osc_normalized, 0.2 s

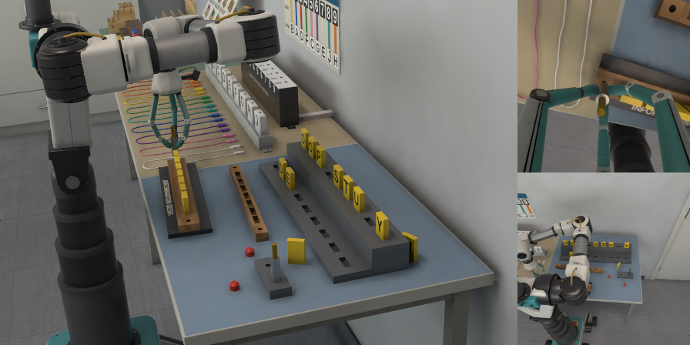R 267 148 87, 1 3 -100, -29 -96 -3, 13, tips 0 -14 200, 11 6 200, -11 6 200. Base. Camera 72 -1661 813, 20 89 -42, 97 -25 -6

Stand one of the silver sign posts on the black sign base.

[0.001, 0.001, -0.030, 0.000, 0.000, 0.000, 0.99, 0.000, 0.000, 0.000, 0.000, 0.000, 0.000, 0.000, 0.000, 0.000, 0.000, 0.000, 0.000]
